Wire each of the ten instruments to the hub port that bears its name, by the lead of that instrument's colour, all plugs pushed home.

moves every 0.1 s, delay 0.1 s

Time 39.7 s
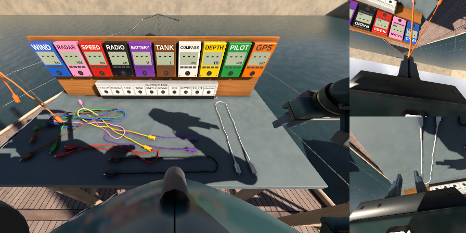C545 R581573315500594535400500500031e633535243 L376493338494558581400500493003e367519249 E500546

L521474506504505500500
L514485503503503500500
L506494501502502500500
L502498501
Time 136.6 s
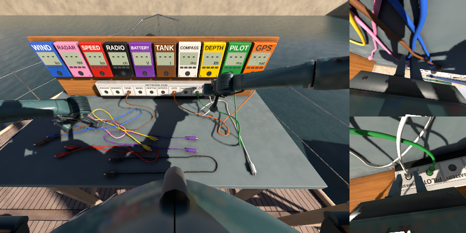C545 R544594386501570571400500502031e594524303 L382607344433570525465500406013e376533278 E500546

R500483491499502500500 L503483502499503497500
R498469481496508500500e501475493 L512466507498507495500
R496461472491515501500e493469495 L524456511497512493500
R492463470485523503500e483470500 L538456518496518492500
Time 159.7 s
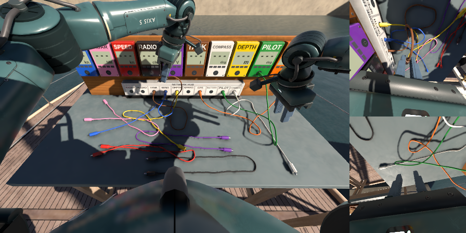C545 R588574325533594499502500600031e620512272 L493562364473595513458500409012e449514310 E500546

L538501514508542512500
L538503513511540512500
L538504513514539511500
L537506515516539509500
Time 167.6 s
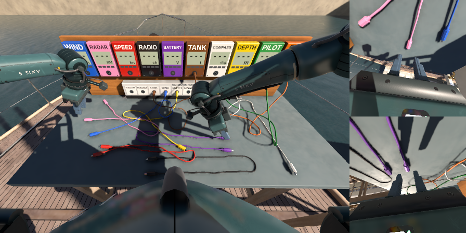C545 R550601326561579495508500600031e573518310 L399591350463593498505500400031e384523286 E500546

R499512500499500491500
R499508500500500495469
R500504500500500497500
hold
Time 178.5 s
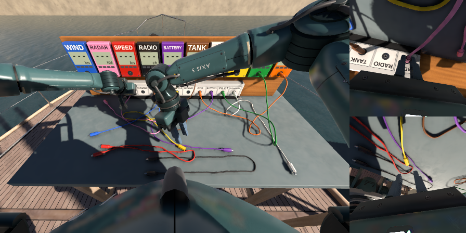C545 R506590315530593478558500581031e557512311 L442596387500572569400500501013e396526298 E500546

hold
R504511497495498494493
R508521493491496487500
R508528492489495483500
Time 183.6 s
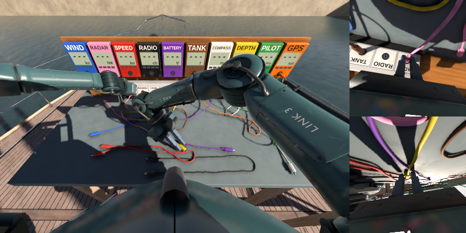C545 R506605316561570463553499585018e533533311 L442596387500572569400500501013e395526298 E500546

L500500501
R500503502 L500501500
hold
hold
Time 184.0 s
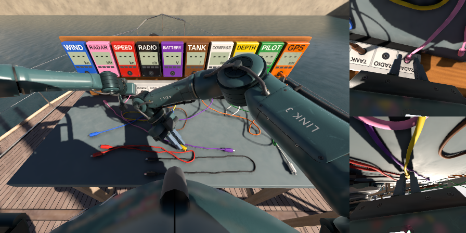C545 R506604316561570462553499585012e533533311 L442596387500571570400500501031e395527297 E500546

hold
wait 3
L499501500
hold
hold
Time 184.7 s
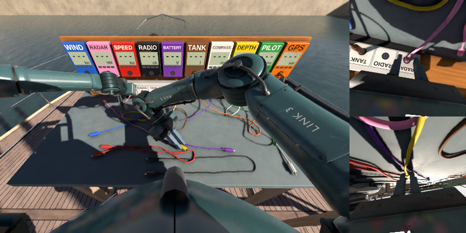C545 R506604316561570462553499585012e533532311 L442596387500571570400500501031e395527297 E500546

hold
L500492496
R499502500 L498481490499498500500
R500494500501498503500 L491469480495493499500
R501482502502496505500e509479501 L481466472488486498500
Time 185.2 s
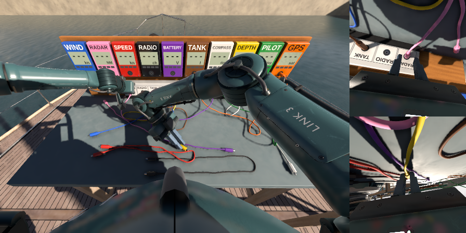C545 R506604316561571463552500585012e534531310 L440589382498573568400500497031e392522294 E500546

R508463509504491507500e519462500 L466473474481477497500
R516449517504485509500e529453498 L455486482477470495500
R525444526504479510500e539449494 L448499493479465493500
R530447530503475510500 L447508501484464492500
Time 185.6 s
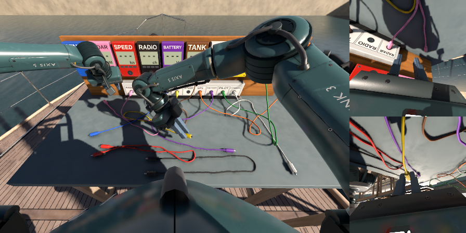C545 R512585322557579479534500594014e545513310 L424582375482589541409501459031e391517292 E500546

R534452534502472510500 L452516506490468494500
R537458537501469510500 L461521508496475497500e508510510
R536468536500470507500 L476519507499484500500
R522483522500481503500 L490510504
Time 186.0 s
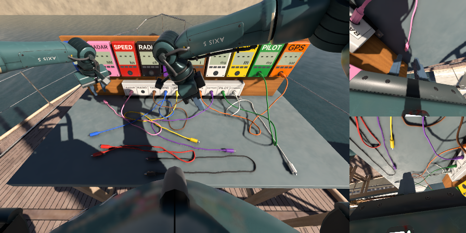C545 R528567337548587505488500599000e565501305 L407590378475594525431500428031e394521295 E500546

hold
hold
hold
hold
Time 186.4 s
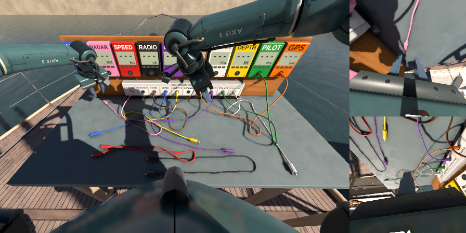C545 R529566338548587507486500599000e568501304 L407590378474593525431500428031e394521296 E500546

R498505497500504501531
R495511493500509502500
R492521486500516503500
R489528480500523504500
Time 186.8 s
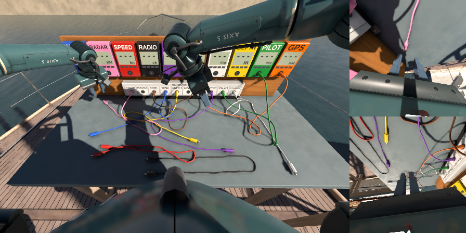C545 R527571335547588501498500600019e567503306 L407590378474593525431500428031e394521296 E500546

R487533477501527505500
R486534477501527505500
R487531479501524505500
R489526482501521504500
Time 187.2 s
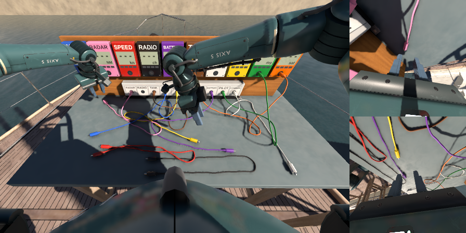C545 R521584326538591486535500594031e566510309 L407590378474593525431500428031e394521296 E500546

R493518488501515503500
R496511493501509502500
R498505497500504501500
hold
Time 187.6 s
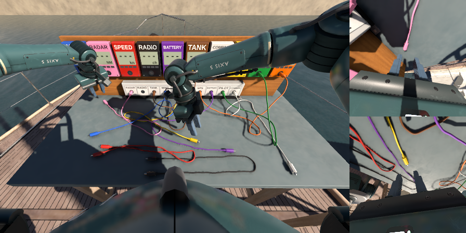C545 R519590323533593482549500587031e567513309 L407590378474593525431500428031e394521296 E500546

R500500500
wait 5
R499499499
hold
hold
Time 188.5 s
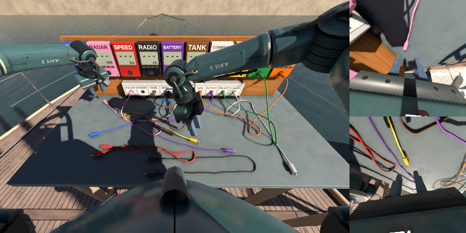C545 R519590322533593482549500587031e567513309 L407590378474593525431500428031e394521296 E500546

hold
R500510501497495493500
R499521502494490487500
R498527502492489483500
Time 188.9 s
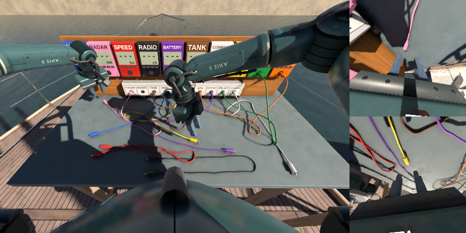C545 R519592323539590481545500589031e560516311 L407590378474593525431500428031e394521296 E500546

R499527502492491482500
R500523501494494484500
R500519501495497487500
R500513501497499491500
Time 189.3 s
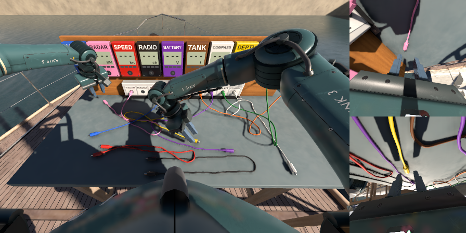C545 R519602323561576477535500594031e545526312 L407590378474593525431500428031e395521296 E500546

R500508500498499494469
R500503500
hold
hold
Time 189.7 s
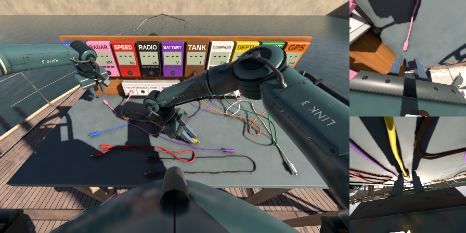C545 R519605324567570476534500594014e541529312 L407590378474593525431500428031e395521296 E500546

hold
hold
hold
hold
R500492500500499502500e504489499
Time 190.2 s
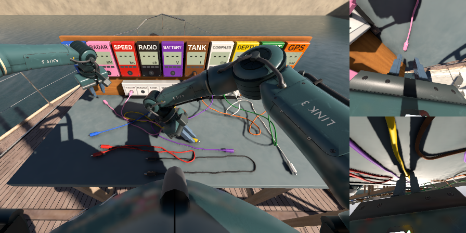C545 R519605324567570476534500594013e541529312 L407590378474593525431500428031e394521296 E500546

R502481501501498503500
R507464508502493506500
R512452513502488508500
R518446520502483509500
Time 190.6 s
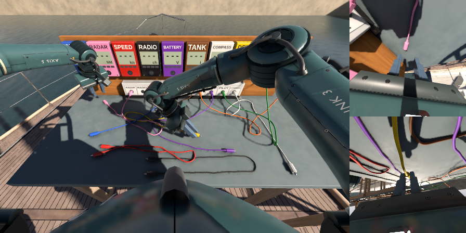C545 R521592326563576484524500597013e549517311 L407590378474593525431500428031e395521296 E500546

R523447524502479509500
R527451529501476509500
R529456532500473509500
R532463534499470508500
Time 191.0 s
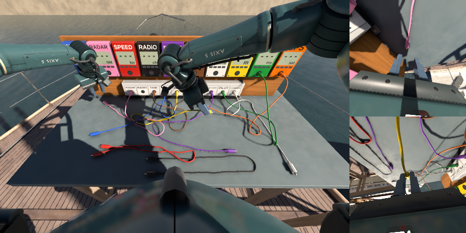C545 R531571337554584505491500600013e567503306 L407590378474593525431500428031e394521296 E500546

R534469535499468506500e545486482
R535477536499466503500e542492482
R536485536499465501500e541499483
R536493534501464498500
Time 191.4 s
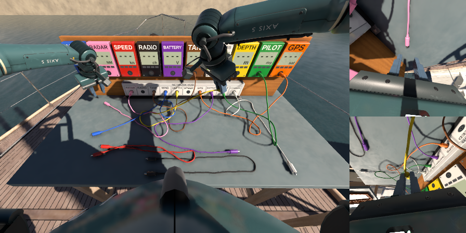C545 R546561352541588526446500584013e585500298 L407590378474593525431500428031e395521296 E500546

R537497533504463496500
R537501530507463494500
R538503529509464494500
R537506529511465494500
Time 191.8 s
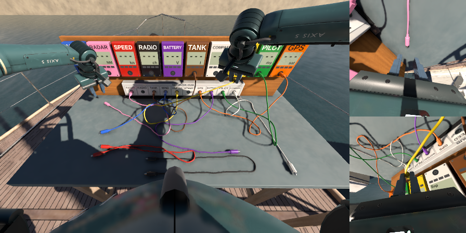C545 R561561365526582552411499546013e603505289 L407590378474593525431500428031e395521296 E500546

R534509530512467495500
R527513530511473497500
R520515529508479498500
R512514523505487499500e505510498
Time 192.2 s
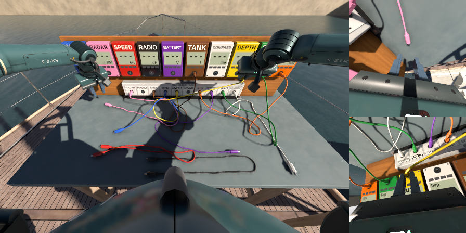C545 R572566377505572569400500508013e615515282 L407590378474593525431500428031e394521296 E500546

R505511516502493500500
R501505508
hold
hold
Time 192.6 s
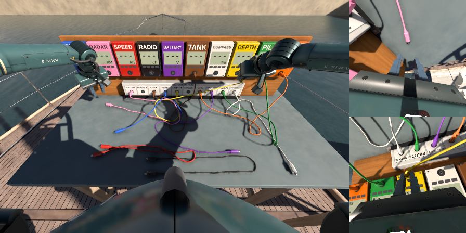C545 R573569381501570571400500501013e615516282 L407590378474593525431500428031e395521296 E500546

hold
hold
R500501504
R500502508
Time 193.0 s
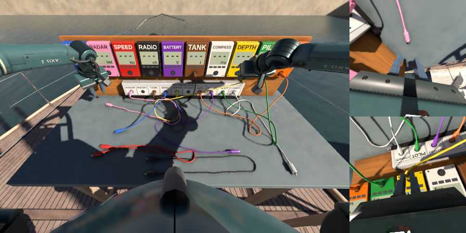C545 R573569382501571571400500502013e615516283 L407590378474593525431500428031e395521296 E500546

R500502510
R501500509
hold
hold
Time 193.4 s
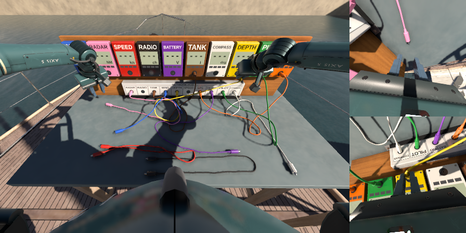C545 R573569385501571571400500502013e613516285 L407590378474593525431500428031e395521296 E500546

R500500500
hold
hold
R500501503
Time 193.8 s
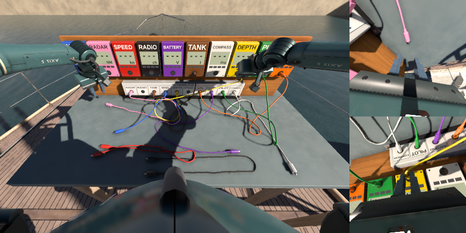C545 R573569385501571571400500502013e613516285 L407590378474593525431500428031e395521296 E500546

R500501507
R500500509
R501499508
R501499506
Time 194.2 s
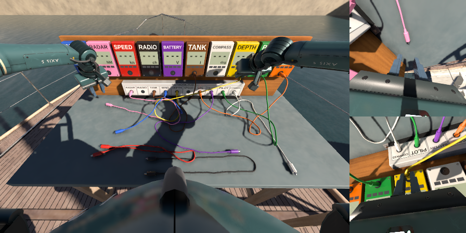C545 R573569388501571570400500501013e611516287 L407590378474593525431500428031e395521296 E500546

hold
R501499504
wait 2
R501499507
R502498510
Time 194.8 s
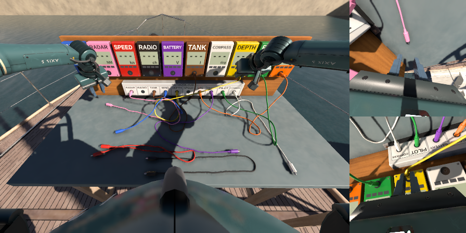C545 R573569388501571570400500502013e611516288 L407590378474593525431500428031e395521296 E500546

R502498512
R502498513
hold
R502498510
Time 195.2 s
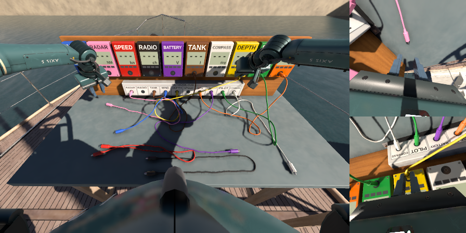C545 R573569390501572569400500501013e610516289 L407590378474593525431500428031e395521296 E500546

hold
hold
L505507501502494502500
L510512499505489506500
L514519498507486510500
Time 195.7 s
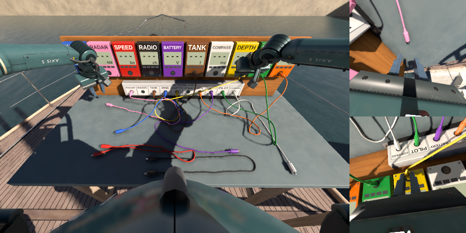C545 R573569390501572569400500501013e610516289 L408591378471592526435500424031e396521298 E500546

L514523499508485512500
L512527499509487514500e521516517
L509526500509490514500e519520515
L505523501507494512500e515520511
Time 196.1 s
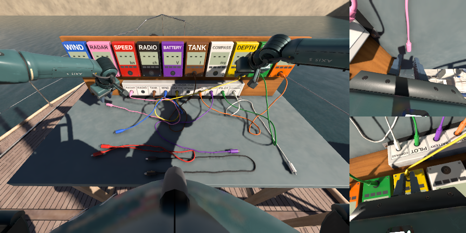C545 R573570390501573569400500501013e610516289 L413600377450582529450500413031e404526304 E500546

R502499509 L502517502506498510500e509519507
R502499505 L501513501504499507500
R501499501503500500518 L500509501502500505469
R501499500
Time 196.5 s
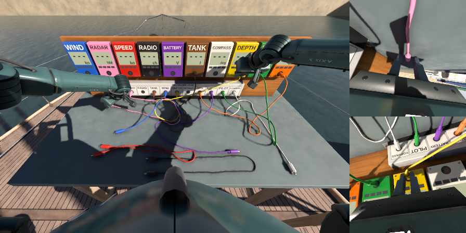C545 R573570389501572569400500501013e610516288 L415607376439572532453501411031e408532306 E500546

R501499500
hold
R500500500
hold
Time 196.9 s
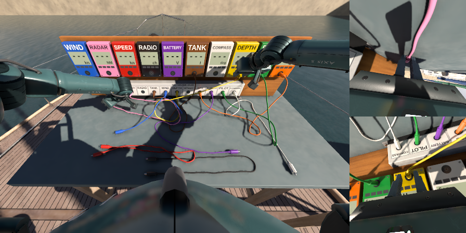C545 R573569389501571571400500501031e611516287 L414607376438571533453500412013e408532306 E500546

hold
hold
R500491496 L500496493
R500482490499503500500 L500487484
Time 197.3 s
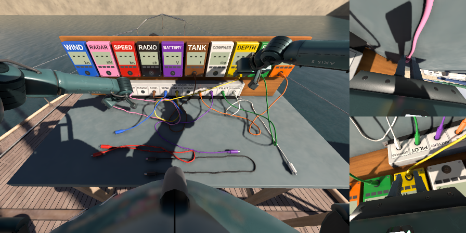C545 R574568388501571571400500501031e611516287 L415607375438571533453500412013e407531305 E500546

R502473478496512500500 L500470474499502498500
R505471468492522501500 L501455470498505496500
R508477464488530503500e490476498 L502443479497509495500
R509487465485535505500e485478504 L503436493495514494500
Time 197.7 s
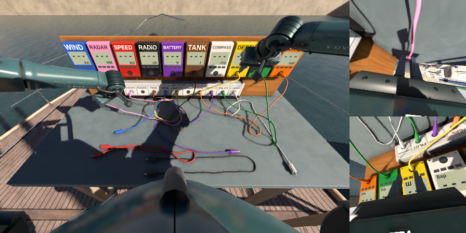C545 R575558377517578561404499528031e610509284 L415590365444574536447501415013e396521297 E500546

R511494466484538507500e484483507 L504434506494520493500
R511497466485539509500e487489507 L505438512494526494500
R511498466487539511500e493493503 L506454512497533497500
R511498466489539512500 L507472510500538500500
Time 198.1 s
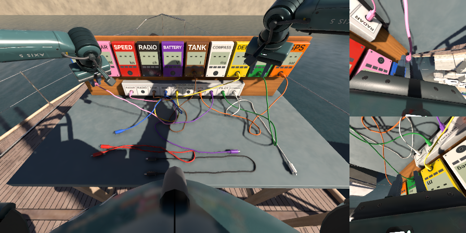C545 R580556363531590529433499574031e606503286 L417566369465581547420500440013e387512286 E500546

R511499465492540511500 L507492510505540503500
R511500464495540510500 L508504514509539504500
R512501463497540509500 L506514521510532503500
R512502462498541508500e517502481 L504518527509523501500
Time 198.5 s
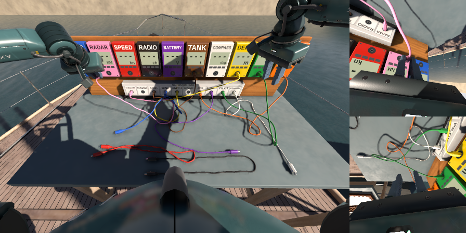C545 R584556348525597505483499599031e610504282 L420566375492575566401500488013e379518278 E500546

R512505461500541506500e518503478 L502517524505513501500
R511507460501541504500e520506475 L501512516502506500500
R512511459501541503500e522511473 L501506508501502500500
R512514459501541502500e522514472
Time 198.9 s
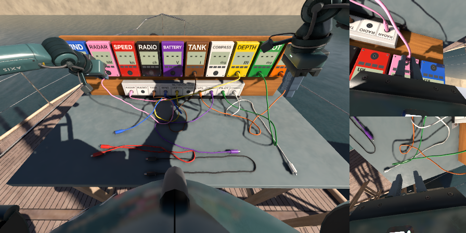C545 R589558331517598493541499591031e618506272 L421571382501571570400500501013e380521280 E500546

R512520458500540500500e521518472
R512524458499540499500e521523471
R512529458498539498500e520530472
R512533458497539498500e518535472
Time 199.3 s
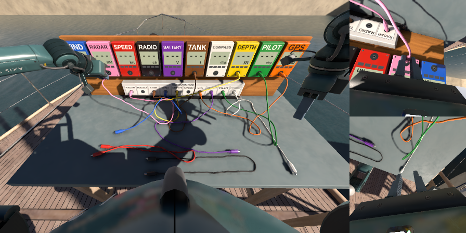C545 R594568314511598484583500555031e627516260 L421571382501571570400500501013e380521281 E500546

R511536459495538498500e516538471
R511537462493536498500e512536473
R509535468492531498500e508529478
R507530475492525499500
